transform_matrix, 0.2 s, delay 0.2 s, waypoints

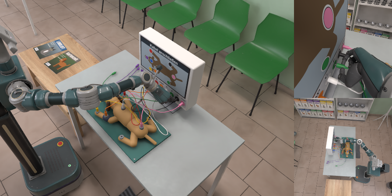R 773 -409 114, 50 15 -85, 18 -98 -6, 2, tips 18 34 107, 21 57 109, 6 45 63, -10 43 56, -22 42 50. Base. Camera 148 -1198 1209, 35 58 -74, 86 -51 0
matrix: 0.844 0.183 0.504 0.773 0.125 -0.981 0.146 -0.409 0.521 -0.060 -0.851 0.114; gripper: 0.002; thumb: 0.018 0.034 0.107; index: 0.021 0.057 0.109; middle: 0.006 0.045 0.063; ring: -0.010 0.043 0.056; little: -0.022 0.042 0.050
base: 0.000 0.000 0.000

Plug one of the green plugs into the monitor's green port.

matrix: 0.844 0.195 0.499 0.778 0.134 -0.979 0.155 -0.406 0.519 -0.064 -0.853 0.114; gripper: 0.001; thumb: 0.020 0.052 0.096; index: 0.022 0.039 0.096; ring: -0.010 0.044 0.055; little: -0.022 0.042 0.051
base: 0.000 0.000 0.001
